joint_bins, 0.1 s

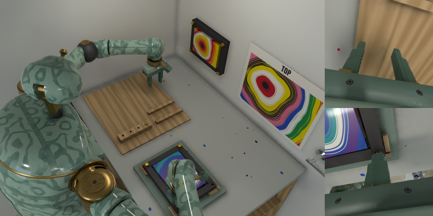R joints 100 79 -104 141 -130 98 34, 316 -307 77, 0 0 -100, -3 -100 0, 0. L joints 92 33 -84 69 120 -111 -19, 599 242 101, 0 0 -100, -100 2 0, 48. Torso joints 308. Base. Camera -23 -673 1118, 40 55 -74, 81 -59 0

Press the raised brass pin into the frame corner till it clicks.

128 128 128 128 128 128 128 0 128 128 128 128 128 128 128 111 128 128 128 128
